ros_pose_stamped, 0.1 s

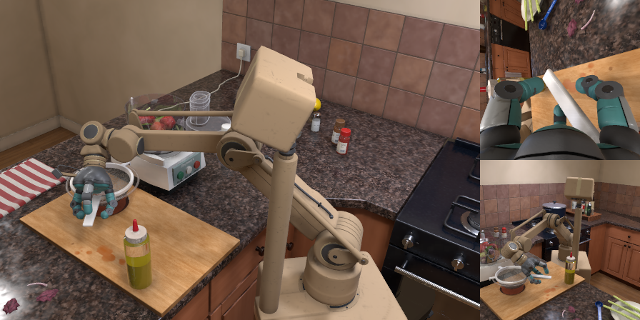R 204 647 1042, -77 7 -63, 63 -6 -78, 53, tips 0 -37 119, 32 18 119, -32 18 119. Camera -832 458 1842, 83 -17 -53, -17 -98 5
pose: {position: {x: 0.2043, y: 0.6469, z: 1.0421}, orientation: {x: -0.667, y: -0.607, z: 0.291, w: 0.318}}
gripper: {position: 0.0527}
thumb: {thumb_x: 0.0000, thumb_y: -0.0373, thumb_z: 0.1193}
index: {index_x: 0.0316, index_y: 0.0183, index_z: 0.1193}
middle: {middle_x: -0.0315, middle_y: 0.0182, middle_z: 0.1195}

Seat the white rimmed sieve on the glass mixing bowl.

pose: {position: {x: 0.2057, y: 0.6454, z: 1.0706}, orientation: {x: -0.665, y: -0.605, z: 0.295, w: 0.324}}
gripper: {position: 0.0729}
thumb: {thumb_x: 0.0000, thumb_y: -0.0483, thumb_z: 0.1193}
index: {index_x: 0.0416, index_y: 0.0243, index_z: 0.1193}
middle: {middle_x: -0.0425, middle_y: 0.0242, middle_z: 0.1195}
